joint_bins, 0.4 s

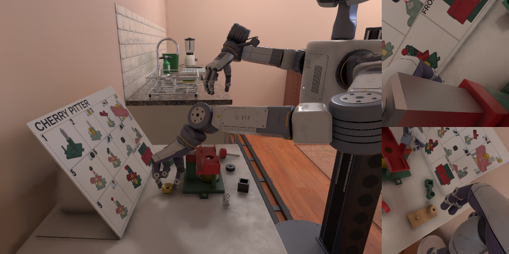R joints 98 31 -78 117 75 -78 52, 478 -1 233, 0 0 -100, 82 58 0, 62, tips 15 8 125, 24 85 126, 6 86 125, -10 40 66, -21 39 59. L joints 76 55 -86 91 53 -54 30, 650 322 25, 5 20 -98, -97 23 0, 16, tips 15 -24 124, 15 -66 125, 6 -43 72, -10 -40 63, -21 -39 57. Torso joints 635. Camera 571 909 402, 2 -94 -33, -100 -1 -1

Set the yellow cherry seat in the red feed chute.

128 128 128 128 128 128 128 165 128 128 128 128 128 128 128 128 128 128 128 128 128 128 128 151 132 135 136 149 103 116 2 128 127 128 128 129 127 128 128 125 128 128 125 128 128 126 128
